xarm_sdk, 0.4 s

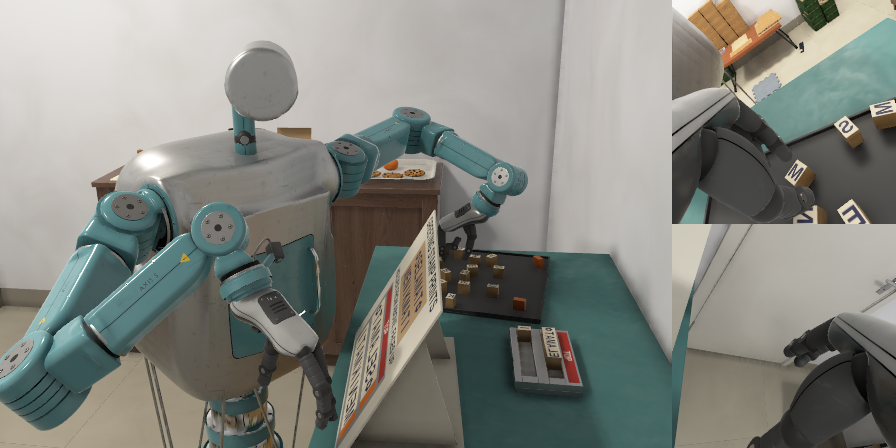R 468 -238 176, 0 0 -100, 100 0 0, 96, tips 15 -12 123, 21 106 124, 4 106 125. L 180 505 69, -9 11 -99, 75 66 1, 18, tips 15 -24 125, 15 -70 125, 6 -43 74. Base. Camera 1032 -710 650, -68 66 -32, 71 71 -3
right.set_servo_cartesian([467.7, -238.5, 176.4, 180.0, -0.2, 90.1])
right.set_gripper_position(850)
right.move_thumb(15.0, -12.0, 123.1)
right.move_index(21.2, 105.6, 124.3)
right.move_middle(4.0, 106.3, 125.3)
left.set_servo_cartesian([180.3, 505.0, 68.7, 179.6, -8.4, 131.3])
left.set_gripper_position(155)
left.move_thumb(15.2, -24.1, 124.7)
left.move_index(15.1, -70.1, 125.2)
left.move_middle(6.5, -43.2, 73.9)
base.move(0.0, 0.0, 0.0)

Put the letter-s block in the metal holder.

right.set_servo_cartesian([467.9, -238.5, 176.2, 180.0, -0.1, 90.1])
left.set_servo_cartesian([123.9, 536.8, 63.2, 180.0, -11.8, 132.7])
left.set_gripper_position(153)
left.move_thumb(15.4, -24.2, 124.7)
left.move_index(15.0, -69.2, 125.1)
left.move_middle(6.4, -43.3, 74.1)
